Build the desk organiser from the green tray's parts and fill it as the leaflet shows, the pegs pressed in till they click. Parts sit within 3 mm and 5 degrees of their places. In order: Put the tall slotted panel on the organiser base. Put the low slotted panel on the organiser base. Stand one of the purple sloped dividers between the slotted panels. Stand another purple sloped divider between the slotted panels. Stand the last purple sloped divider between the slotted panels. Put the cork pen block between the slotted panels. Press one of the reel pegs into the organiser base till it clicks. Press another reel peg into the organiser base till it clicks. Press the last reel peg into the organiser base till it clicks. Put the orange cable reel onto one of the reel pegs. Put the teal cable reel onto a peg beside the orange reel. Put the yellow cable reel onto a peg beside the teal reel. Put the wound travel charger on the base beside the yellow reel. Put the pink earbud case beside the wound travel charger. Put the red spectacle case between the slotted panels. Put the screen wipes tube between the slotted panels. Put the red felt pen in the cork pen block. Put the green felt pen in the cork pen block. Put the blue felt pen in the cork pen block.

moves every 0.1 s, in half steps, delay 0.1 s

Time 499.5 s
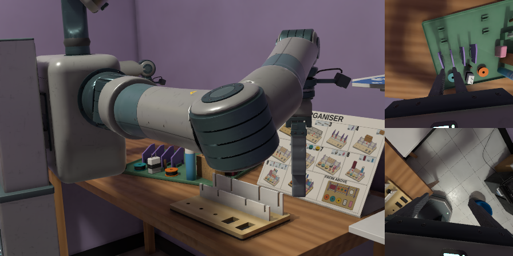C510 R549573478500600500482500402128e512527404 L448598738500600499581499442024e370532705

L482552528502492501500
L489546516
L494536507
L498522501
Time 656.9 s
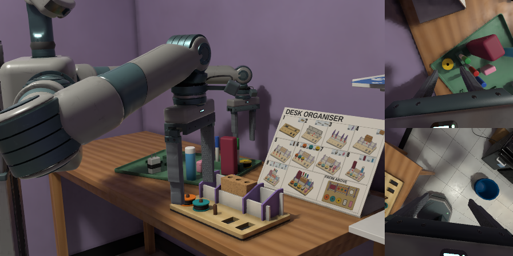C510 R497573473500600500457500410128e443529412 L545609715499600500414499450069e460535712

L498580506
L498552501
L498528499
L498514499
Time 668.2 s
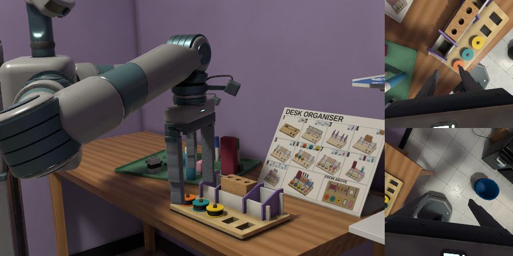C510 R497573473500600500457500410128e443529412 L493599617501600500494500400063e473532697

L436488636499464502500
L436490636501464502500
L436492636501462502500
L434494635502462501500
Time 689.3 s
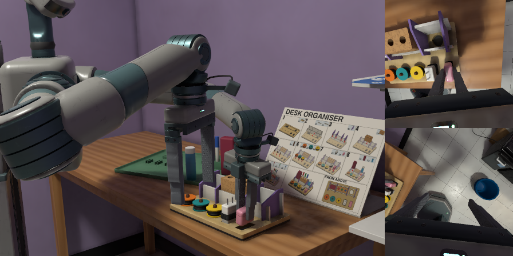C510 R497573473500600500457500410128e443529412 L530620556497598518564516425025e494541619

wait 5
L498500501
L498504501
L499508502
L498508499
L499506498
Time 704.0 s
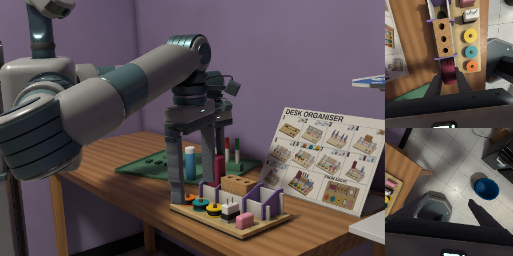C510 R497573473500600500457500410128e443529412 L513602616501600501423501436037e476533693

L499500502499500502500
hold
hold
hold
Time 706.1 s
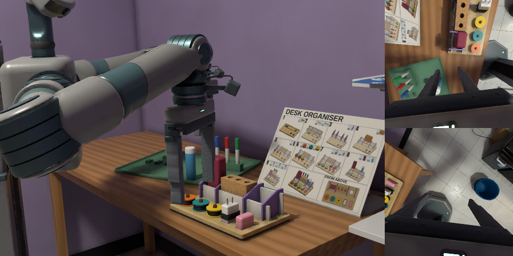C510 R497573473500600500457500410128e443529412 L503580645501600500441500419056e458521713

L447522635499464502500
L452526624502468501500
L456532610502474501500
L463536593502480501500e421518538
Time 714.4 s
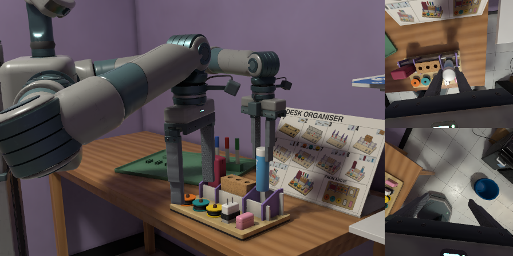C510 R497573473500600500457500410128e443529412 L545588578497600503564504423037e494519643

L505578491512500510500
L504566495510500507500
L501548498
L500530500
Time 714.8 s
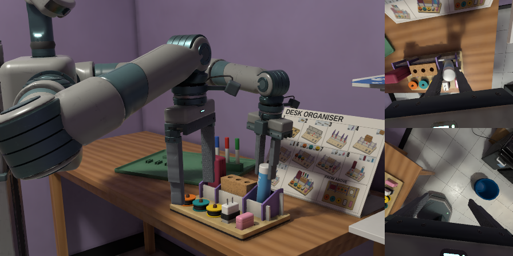C510 R497573473500600500457500410128e443529412 L546600576492599510564513424037e495527633

L498518501
L498510499
L499506498
L501504496
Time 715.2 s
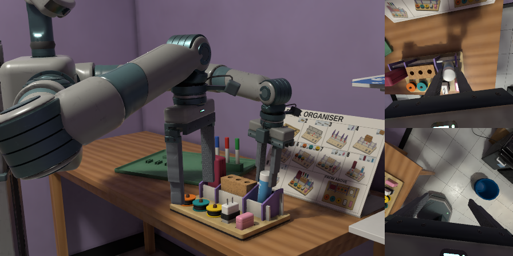C510 R497573473500600500457500410128e443529412 L547604576491599511564514424037e495529631

L499502498496500499500e501500496
Re502500501 L497504503493500496500e499498516
L493506509488500490500
L488510513483500487500
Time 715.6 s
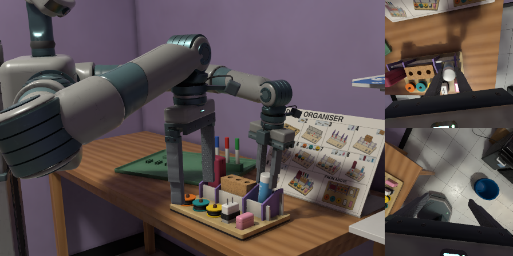C510 R497573473500600500457500410128e443528412 L547605575491599511564514424037e495529631

L487512515484500485500
L488512513485500487500
L489508509488500490500
hold
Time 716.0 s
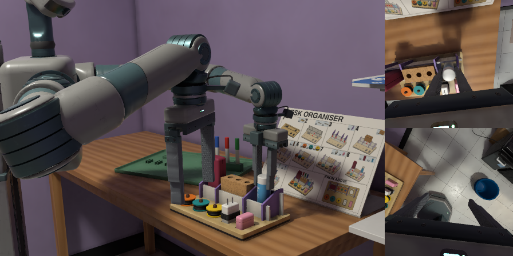C510 R497573473500600500457500410128e443529412 L545608577498600503564504423037e495530642

hold
hold
hold
hold
L498500501499500502514
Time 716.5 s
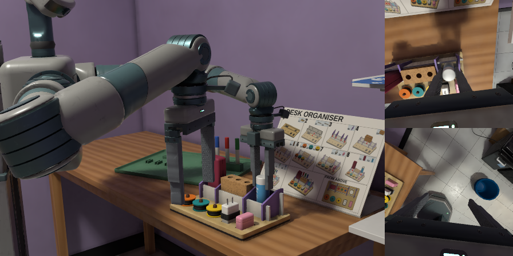C510 R497573473500600500457500410128e443529412 L545608578500600500564500423037e494530646

hold
L498500501
hold
L498486501
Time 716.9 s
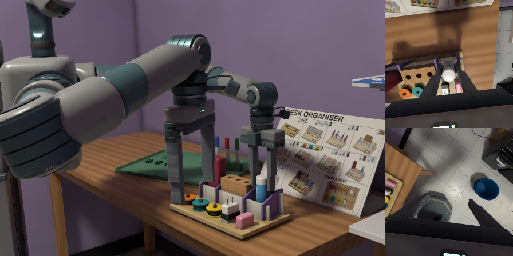C510 R497573473500600500457500410128e443529412 L545608578500600500564500423051e494531646

L498464501
L498434508
L495406517
L492392535500502500500e489436530
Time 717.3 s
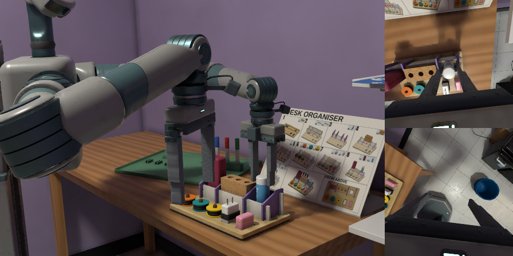C510 R497573473500600500457500410128e443529412 L545603578500600500564500423051e494529646

L488390557500504500500
L485404583500508500500
L481424605500510500500
L479448625500514500500
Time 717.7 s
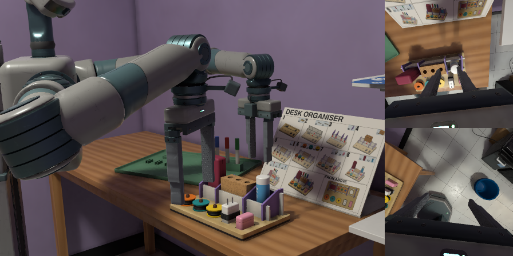C510 R497573473500600500457500410128e443529412 L544587587500600500562500422051e492519653

L476470637500514500500e459484613
L476486643500516500500
L475492645500516500500
L475498645502518501500
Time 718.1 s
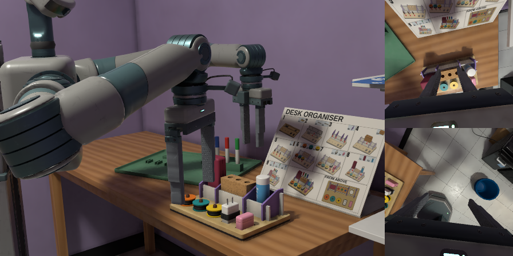C510 R497573473500600500457500410128e443529412 L541583607501600500556499417051e487515671

L475498647502518501500
L475498647502520501500e440508599
L475498647499518502500e438504595
L475498645499520502500
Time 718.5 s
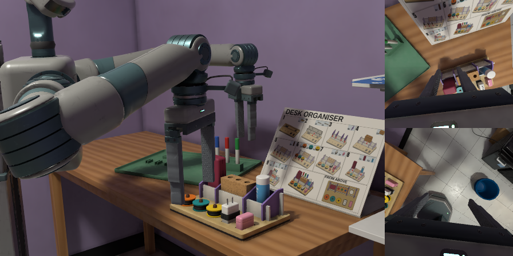C510 R497573473500600500457500410128e443529412 L538582629501600500548500412051e479517688

L473498644500518500500
L475500645500520500500
L475500647502518501500
L475502647502518501500e433510568
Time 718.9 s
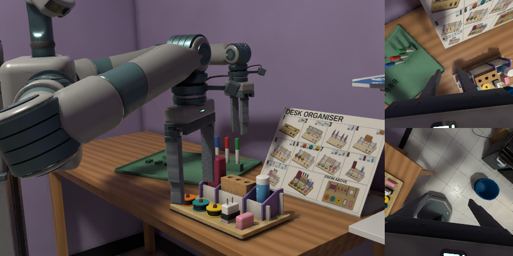C510 R497573473500600500457500410128e443528412 L535583651500600500538499408051e468518702

L475504647502518501500e434510562
L475506647500518500500e435510559
L475508645500518500500e437510553
L476510643500516500500
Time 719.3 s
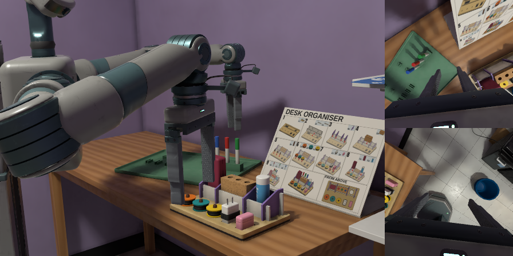C510 R497573473500600500457500410128e443529412 L532583673500600500529500404051e458519712

L476514635502514501500
L478516623502512501500
L479520609502510501500
L484524591501510498500
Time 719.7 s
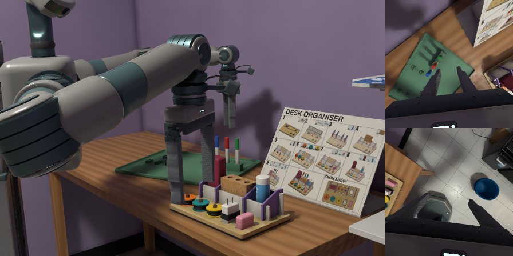C510 R497573473500600500457500410128e443529412 L529585693500600500522500402051e449521720

L487526575
L490528557501506498500
L491532539
L493532523e497512503
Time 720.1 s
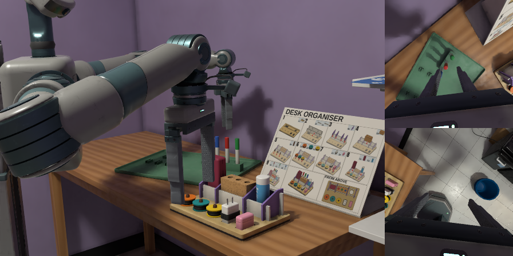C510 R497573473500600500457500410128e443529412 L528590704500600499518499402051e444524723

L497530512e504508499
L498522506
hold
L498506501
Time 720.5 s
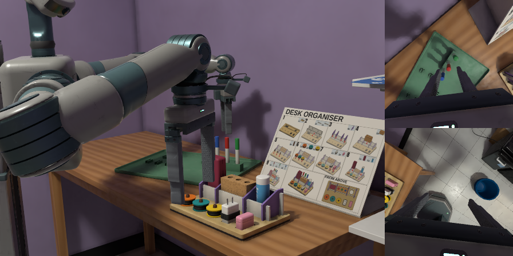C510 R497573473500600500457500410128e443528412 L527594707500600500517500402051e444526724

hold
hold
hold
L498510501500500500484
L498524501
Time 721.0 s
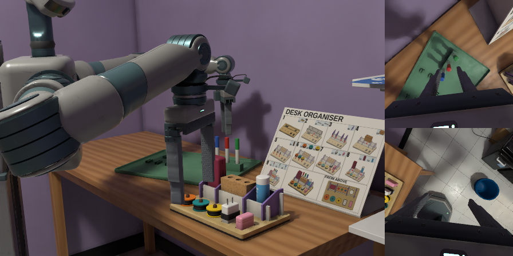C510 R497573473500600500457500410128e443528412 L527595707500600500517500402051e443526724

L498546501
L498560501
L498560501
L498548499
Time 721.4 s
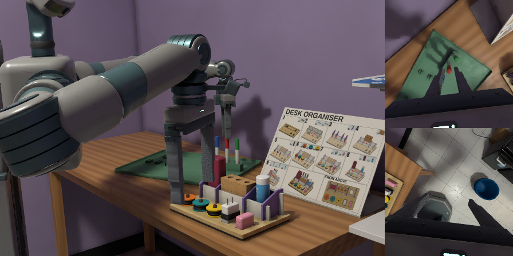C510 R497573473500600500457500410128e443528412 L527600707500600500517500402035e444529724

L498530499
hold
hold
hold
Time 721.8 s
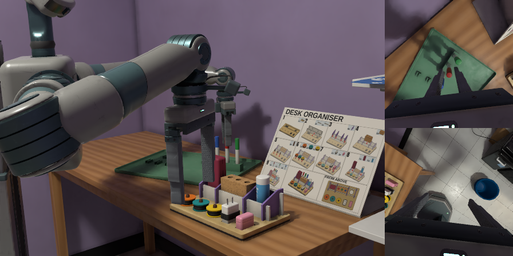C510 R497573473500600500457500410128e443528412 L527607707500600500517500402035e444532724

hold
L498500501500500500472
hold
hold
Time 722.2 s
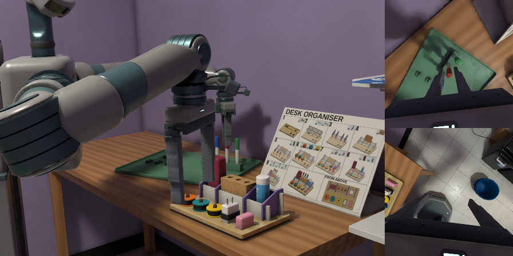C510 R497573473500600500457500410128e443528412 L527607707500600500517500402018e444532724

hold
L498494499
L498476499
L498452499
L497430495e505468497
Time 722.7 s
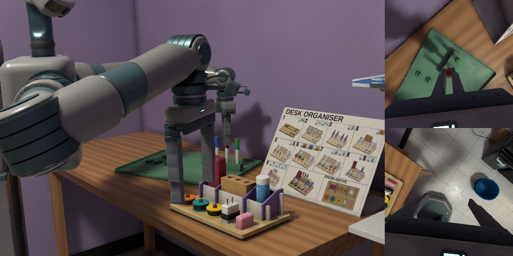C510 R497573473500600500457500410128e443528412 L527606707500600500517500402015e444532724

L498418487500498500500e505458495
L500416465502496501500
L499418439504494501500
L501422411506490502500
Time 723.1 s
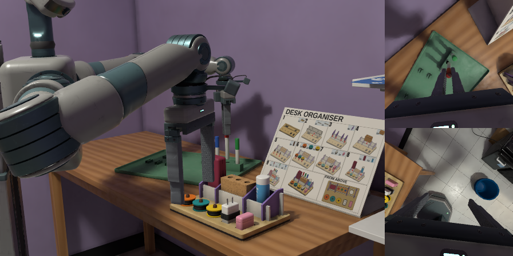C510 R497573473500600500457500410128e443529412 L527594704500600500519500402015e444526724

L500424390506488502500
L500430375506484502500
L499436371505482504500e557456454
L499442366507480504500e563458447
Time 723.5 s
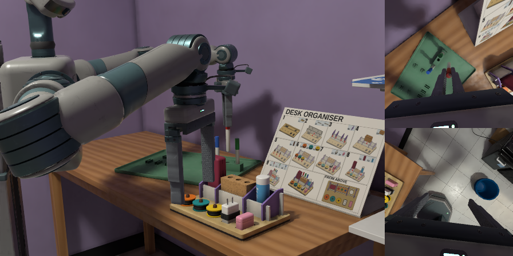C510 R497573473500600500457500410128e443529412 L527583688500600504525504403015e448520720

L499444365507480504500e567458440
L500448363509480505500e572460431
L500450363509480505500e574460423
L498452362509478505500e574460417
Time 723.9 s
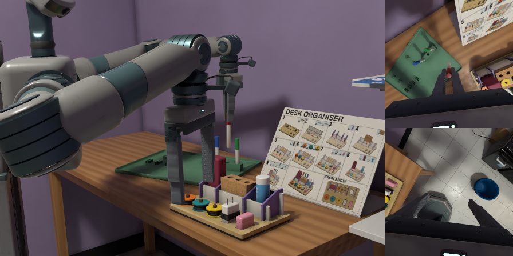C510 R497573473500600500457500410128e443529412 L527575667497600508535509407015e458514712

L498454362509478505500e573460411
L498454362509478505500e574462402
L498454362507478504500e571462398
L498456362507478504500e563446389
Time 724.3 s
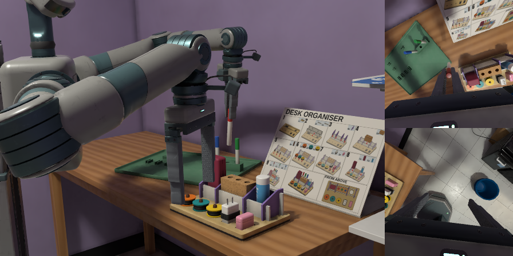C510 R497573473500600500457500410128e443529412 L527568646493599513545515412015e469507698

L498456362507478504500e557436381
L498458362507480504500e552440376
L497462364507480506500e550458375
L497476372505484504500e546476384
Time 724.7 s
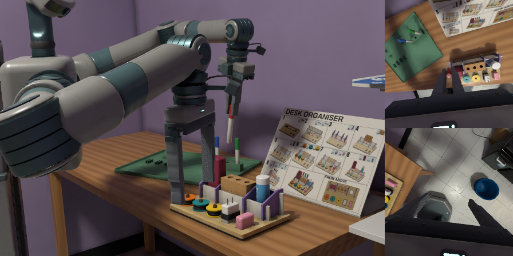C510 R497573473500600500457500410128e443529412 L527561625489598516555520419015e478498681

L497492385505486504500e541490393
L496514403503488503500e535506412
L498536420503490503500e531518428
L497562439501492502500
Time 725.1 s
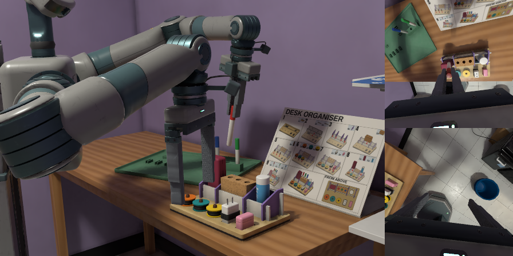C510 R497573473500600500457500410128e443529412 L527560608486597518560523424015e484495664

L497584453
L499592468
L499590481
L498568491
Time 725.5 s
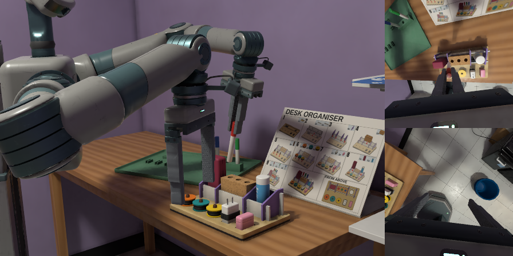C510 R497573473500600500457500410128e443528412 L527573600484597519562525425015e488501657

L497546497
L496524501
L496514501
L498506501
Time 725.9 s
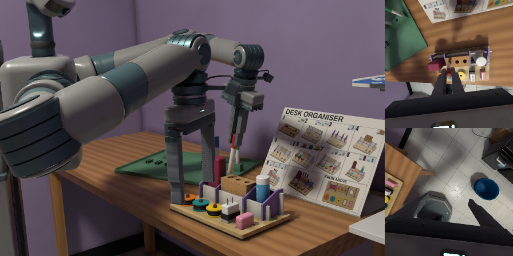C510 R497573473500600500457500410128e443528412 L527580599484597519562524425015e489507657

hold
L499500502
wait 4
L495498503
hold
hold
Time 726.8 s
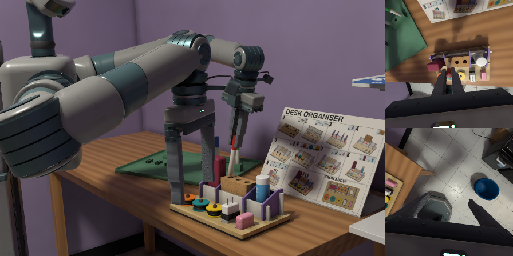C510 R497573473500600500457500410128e443528412 L527581599484597518562524425015e489507657

L498498501500498500500
hold
hold
L498498501
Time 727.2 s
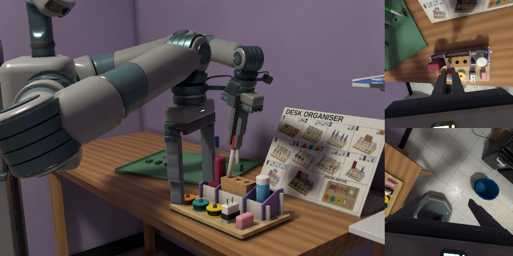C510 R497573473500600500457500410128e443528412 L527581600484597518562524426015e489507657

hold
L498502499
L499506498502500499500
L499508498
L498508499
L500506500
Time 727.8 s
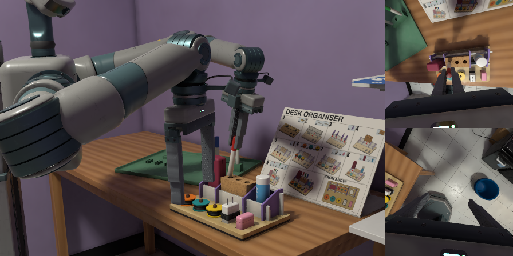C510 R497573473500600500457500410128e443528412 L527582599484597519563525426015e490508657

L501504498
L500502500496500499500
L495502503493500496500
L492502506491500493500
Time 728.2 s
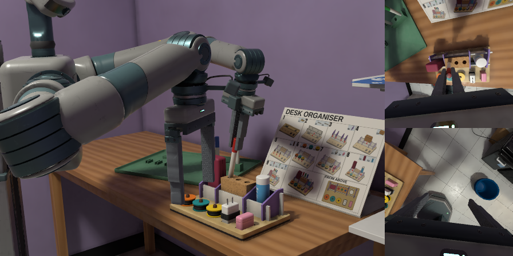C510 R497573473500600500457500410128e443528412 L527583599485597519563525426015e490508656

L491502508490500491500e488496536
L491502510488500490500
L491500510488500490500
L489498509488500490500
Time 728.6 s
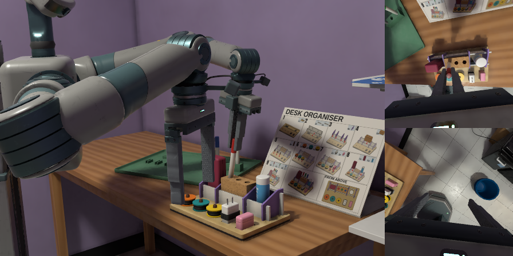C510 R497573473500600500457500410128e443529412 L526584600488598515563519425015e489508661

L489498509490500491500
L489500509490500491500
L489500509490500493500
L489502509490500493500
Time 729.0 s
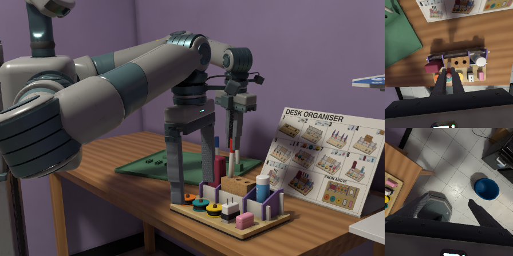C510 R497573473500600500457500410128e443529412 L525584601493599509564511424015e486508668

L489502509490500493500
L491506510491500493500
L491508510491500493500
L491508510493500494500
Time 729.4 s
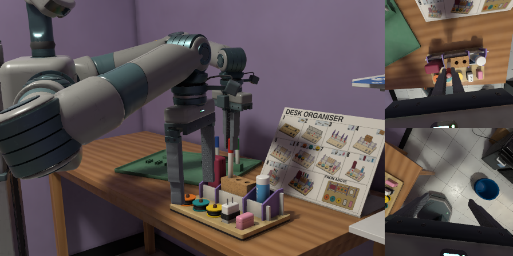C510 R497573473500600500457500410128e443529412 L524584602497600504564505424015e484509674

L492510506
L495512505
L497514503
L498514501
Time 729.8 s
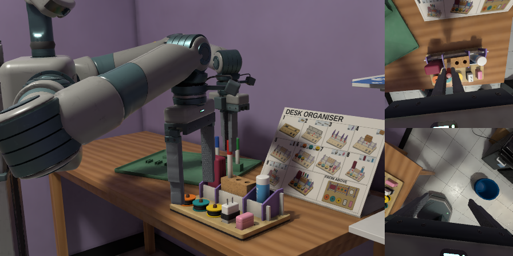C510 R497573473500600500457500410128e443529412 L523586603500600501564501424015e483510677

L498514501
L498514501
L498514501
L498514501
